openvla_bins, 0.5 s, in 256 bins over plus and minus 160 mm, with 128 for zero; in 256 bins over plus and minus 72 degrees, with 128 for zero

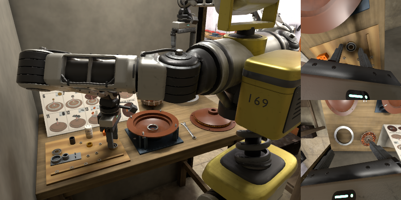R 158 -256 1085, 1 90 43, -80 26 -54, 110. L -143 154 850, 1 91 43, -14 42 -90, 47. Base. Camera 542, -1 -91 -42

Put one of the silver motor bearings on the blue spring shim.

128 128 128 128 128 128 255 128 137 133 128 128 128 108 128 128 128
